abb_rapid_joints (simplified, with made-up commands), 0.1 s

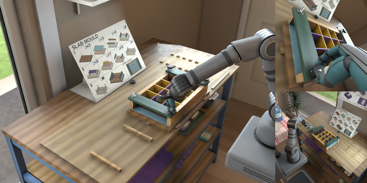R joints -21 17 19 107 -47 66 114, 441 164 115, 0 0 -100, 64 -77 0, 17, tips 1 24 103, 20 52 104, 4 56 105. Torso joints 541. Base. Camera -44 1048 879, 49 -67 -56, -81 -59 -1
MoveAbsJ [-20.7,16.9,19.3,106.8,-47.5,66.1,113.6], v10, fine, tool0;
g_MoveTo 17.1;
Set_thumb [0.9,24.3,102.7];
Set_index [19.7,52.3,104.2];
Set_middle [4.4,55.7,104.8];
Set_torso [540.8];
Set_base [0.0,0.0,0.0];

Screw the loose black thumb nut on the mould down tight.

MoveAbsJ [-21.2,18.3,19.0,104.9,-46.5,69.1,116.2], v80, fine, tool0;
g_MoveTo 2.1;
Set_thumb [22.9,57.3,87.7];
Set_index [17.5,37.5,98.9];
Set_middle [4.1,39.1,97.5];
Set_base [-0.1,-0.2,0.0];
